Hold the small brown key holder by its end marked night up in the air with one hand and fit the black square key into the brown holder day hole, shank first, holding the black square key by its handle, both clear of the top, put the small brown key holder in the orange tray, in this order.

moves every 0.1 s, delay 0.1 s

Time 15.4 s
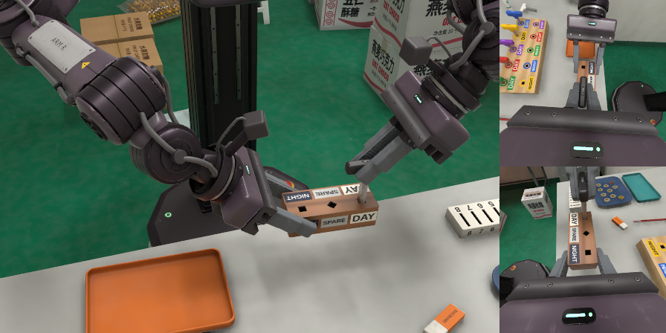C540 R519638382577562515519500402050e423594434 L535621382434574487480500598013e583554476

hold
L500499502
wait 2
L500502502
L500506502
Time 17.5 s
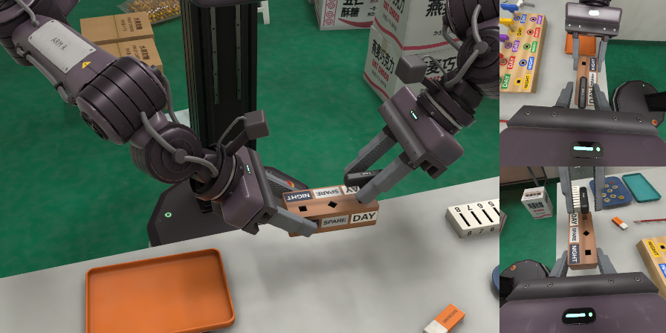C540 R520638382577562515520500402050e423594434 L534626382434574487480500598037e583557475

hold
hold
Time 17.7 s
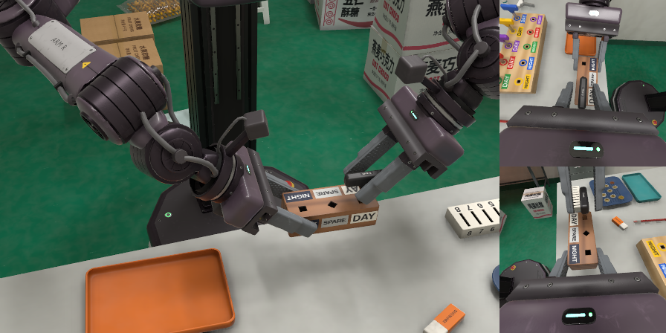C540 R519638382577562515520500402050e423594434 L534626382434574487480500598037e583557475

L504495503500500500506
R499499502 L510489504
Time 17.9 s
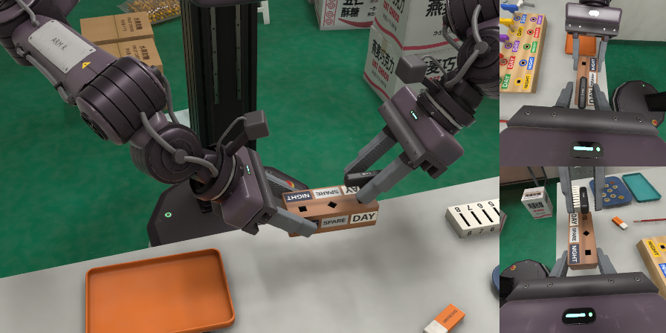C540 R519638382577562515519500402050e423594434 L534626382434574487480500598037e583557475

R492499500 L518481506
R483501496500501500500 L524477507
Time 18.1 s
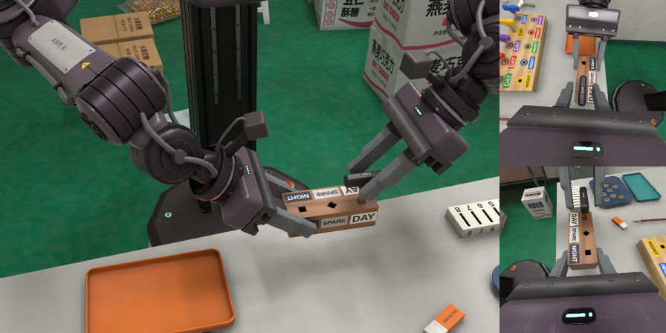C540 R519638382577562515520500402050e422594434 L537623383434574487480500598038e585554477

R469503492500503500500 L527477507
R458506489500503499500 L527481507
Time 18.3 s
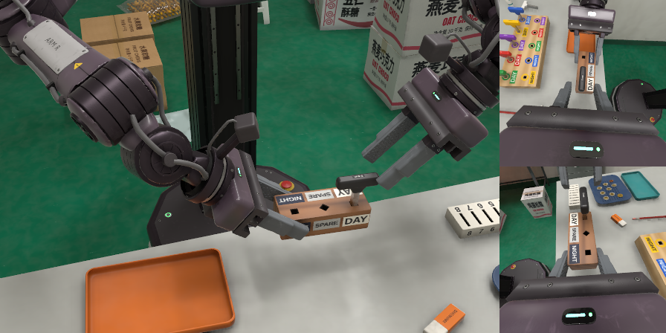C540 R516639380577562515519500402050e421593434 L541619384434574487480500598043e586553478

R452507486500503499500 L521486506
R451507486500503500500 L513491505
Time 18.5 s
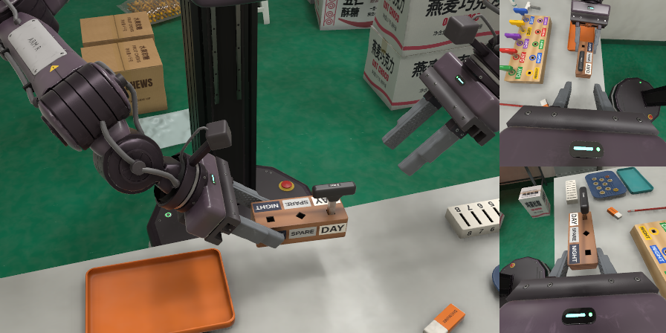C540 R506640378578562513516500401050e417593436 L548615385434574487480500598043e588551480

R450506486500503500500e491487501 L506495503
R451507486500504500500e493486499
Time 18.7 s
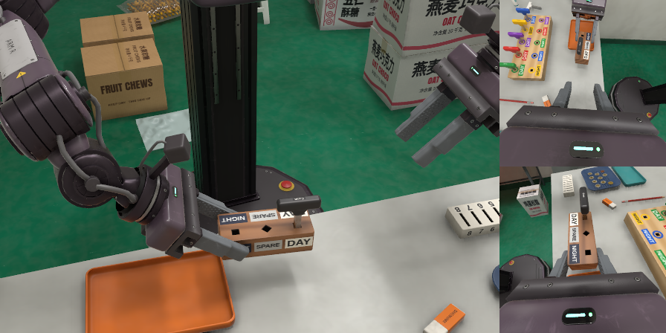C540 R495642374578562511514500401050e414592437 L551613386434574487480500598043e589550481

R452507486500504500500e498485497 L501500502
R455509487500503500500e506485494
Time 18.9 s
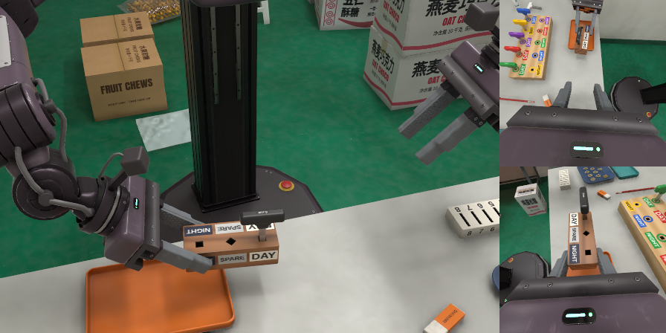C540 R484644370578562509511500401050e411589437 L551613386434574487480500598043e589550481

R462514489e514489492
R472519493500501500500
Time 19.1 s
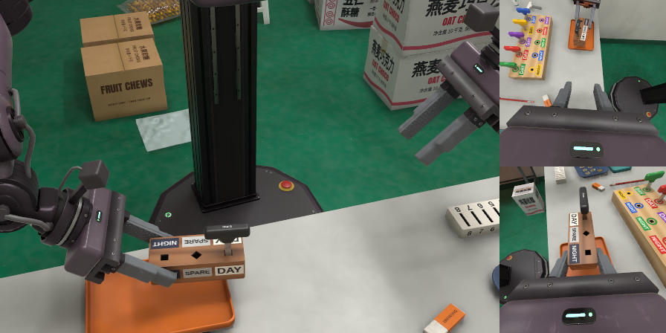C540 R473646367579561507509500400050e411585437 L551613386434574487480500598043e589550481

R482516496
R490511499
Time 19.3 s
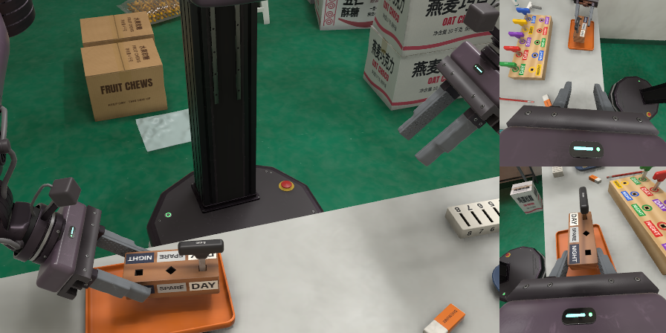C540 R467651364579561507508500400050e414584435 L551613386434574487480500598043e589550481

hold
R500500503
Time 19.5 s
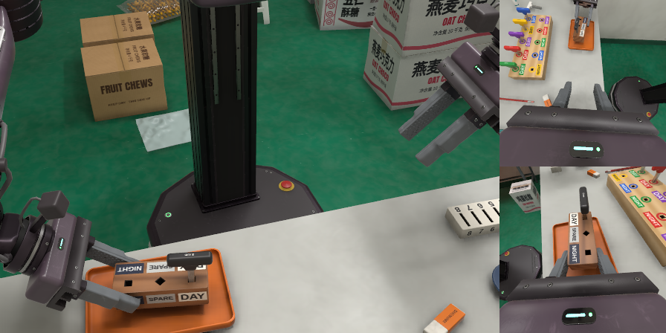C540 R464654363579561507508500400050e417585434 L551613386434574487480500598043e589550481

hold
hold
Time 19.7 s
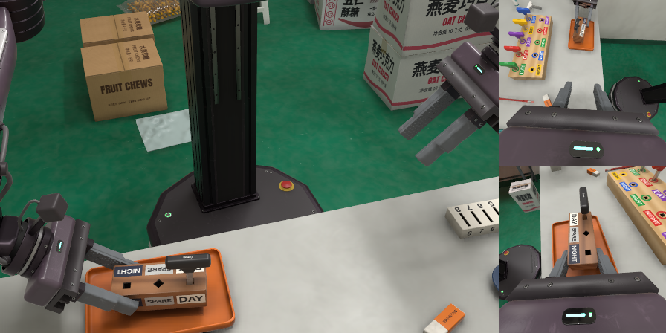C540 R464654363579562507508500400050e418585434 L551613386434574487480500598043e589550481

hold
hold
R502499505
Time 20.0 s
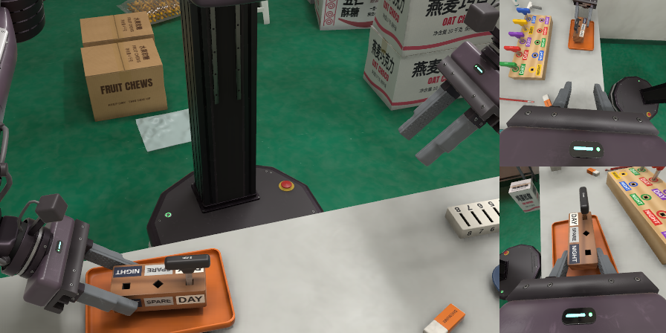C540 R463654363578562507508500400050e418585433 L551613386434574487480500598043e589550481

hold
hold
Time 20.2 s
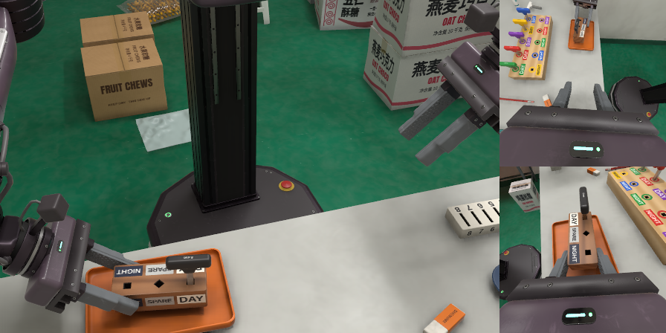C540 R464654364578562507508500400050e417585434 L551613386434574487480500598043e589550481

R501498504
hold
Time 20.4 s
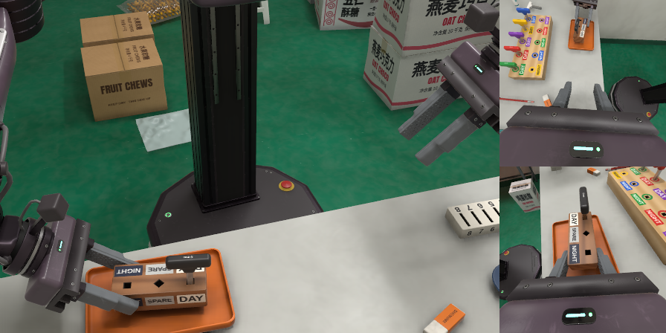C540 R464654364578562507508500400050e417585434 L551613386434574487480500598043e589550481

hold
R501500503
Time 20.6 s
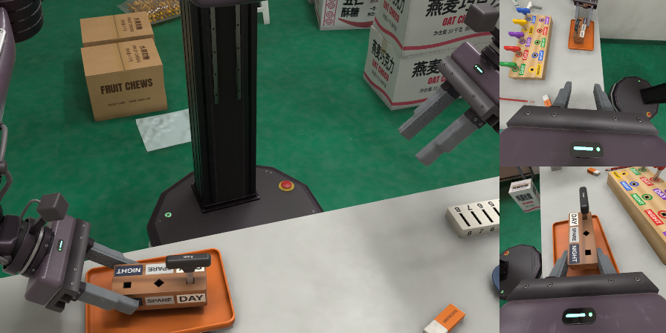C540 R464654364579562507508500400050e417585434 L551613386434574487480500598043e589550481

R501503503
R502506504500501499500
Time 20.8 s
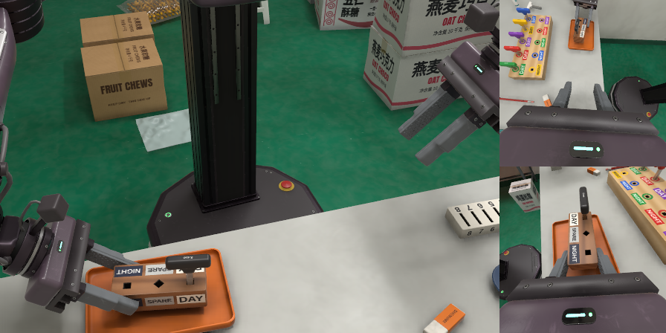C540 R464655364578562507508500400050e418585434 L551613386434574487480500598043e589550481

R501507504
R500506503
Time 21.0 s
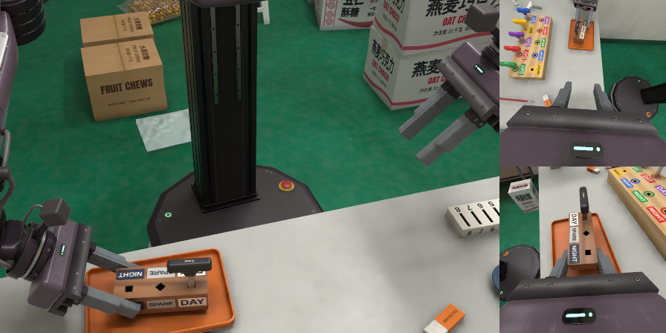C540 R464657364579561506507501400050e417587434 L551613386434574487480500598043e589550481

R501503503
hold
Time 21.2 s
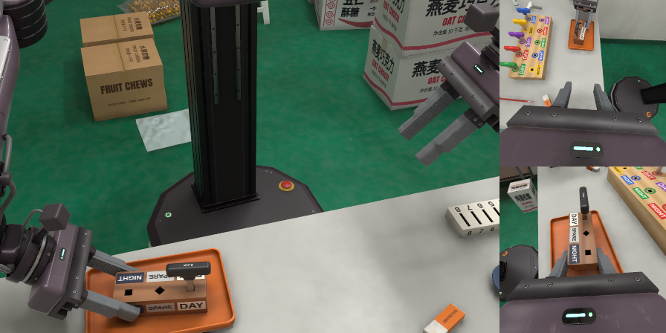C540 R464658364579561506507500400050e418587434 L551613386434574487480500598043e589550481

hold
R501500503500500500519
hold
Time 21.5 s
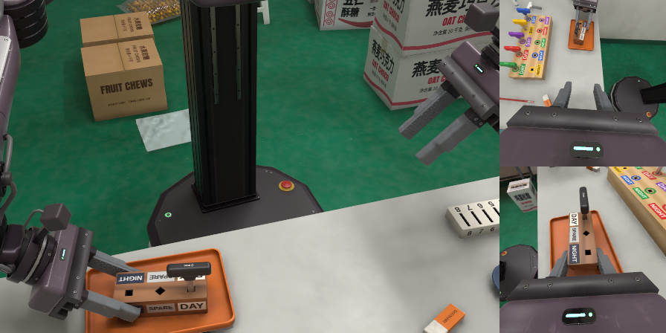C540 R464658364579561506507500400050e418587434 L551613386434574487480500598043e589550481

hold
hold
